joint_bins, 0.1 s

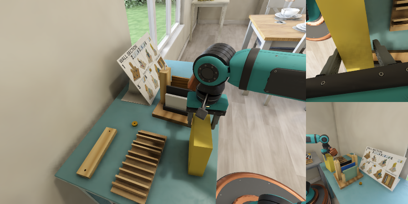R joints 12 -23 119 0 84 66, 411 -72 172, 0 0 -100, 98 22 0, 66. Camera 396 282 581, 36 -65 -67, -90 -42 -7

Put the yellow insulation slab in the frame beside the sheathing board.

128 128 128 128 128 128 104
